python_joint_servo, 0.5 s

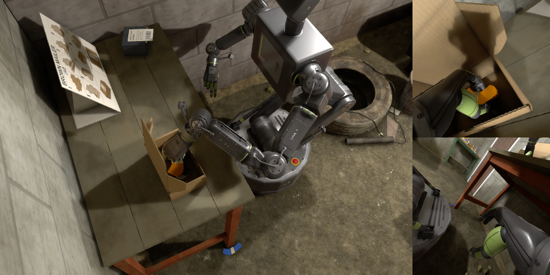R joints -36 30 13 89 105 -62 -110, 202 -297 498, 19 32 -93, 45 81 37, 70, tips 15 4 124, 24 89 125, 6 89 126, -10 40 66, -21 39 59. L joints 64 31 -51 97 37 -92 53, 580 150 846, 3 -5 -100, -99 -11 -2, 32, tips 15 -22 124, 23 -67 125, 6 -72 125, -10 -43 56, -22 -42 51. Torso joints 273. Base. Camera 685 728 1995, -19 -45 -87, -91 42 -2
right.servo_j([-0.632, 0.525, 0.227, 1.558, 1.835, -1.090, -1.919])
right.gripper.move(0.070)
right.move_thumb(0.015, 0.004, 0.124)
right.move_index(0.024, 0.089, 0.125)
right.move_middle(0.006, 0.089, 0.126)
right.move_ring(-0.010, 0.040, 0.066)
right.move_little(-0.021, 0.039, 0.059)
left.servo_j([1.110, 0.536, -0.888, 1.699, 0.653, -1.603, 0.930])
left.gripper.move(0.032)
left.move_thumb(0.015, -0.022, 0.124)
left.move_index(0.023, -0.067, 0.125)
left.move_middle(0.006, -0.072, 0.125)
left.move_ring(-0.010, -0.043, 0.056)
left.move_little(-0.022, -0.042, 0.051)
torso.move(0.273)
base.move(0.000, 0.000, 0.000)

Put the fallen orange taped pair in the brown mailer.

right.move_thumb(0.015, 0.005, 0.125)
right.move_middle(0.006, 0.089, 0.125)
right.move_ring(-0.010, 0.040, 0.065)
left.servo_j([1.070, 0.576, -0.875, 1.746, 0.651, -1.576, 0.936])
left.gripper.move(0.018)
left.move_thumb(0.016, -0.031, 0.123)
left.move_index(0.023, -0.062, 0.124)
left.move_middle(0.006, -0.068, 0.124)
left.move_little(-0.021, -0.041, 0.051)
